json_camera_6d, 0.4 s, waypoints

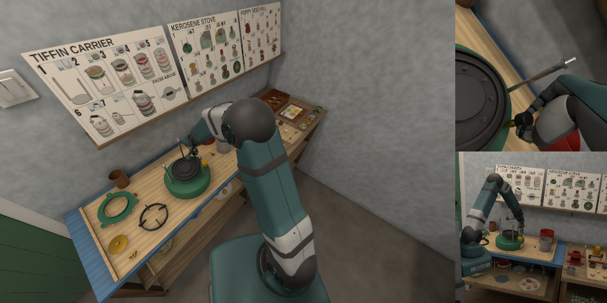R -176 -1 847, 14 52 84, -76 -49 43, 10, tips 15 29 124, 15 63 125, 6 45 63. Base. Camera 773, 0 -66 -75
{"arm": {"position": [-0.176, -0.001, 0.847], "rotation": [-0.641, 0.694, -0.328, -0.755, -0.493, 0.432], "gripper": 0.010, "thumb": [0.015, 0.029, 0.124], "index": [0.015, 0.063, 0.125], "middle": [0.006, 0.045, 0.063]}, "base": [0.000, 0.000, 0.000]}

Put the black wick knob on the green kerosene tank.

{"arm": {"position": [-0.174, 0.002, 0.850], "rotation": [-0.668, 0.665, -0.334, -0.732, -0.509, 0.452], "gripper": 0.000, "thumb": [0.016, 0.036, 0.122], "index": [0.017, 0.055, 0.123], "middle": [0.006, 0.045, 0.063]}, "base": [0.000, 0.000, 0.000]}
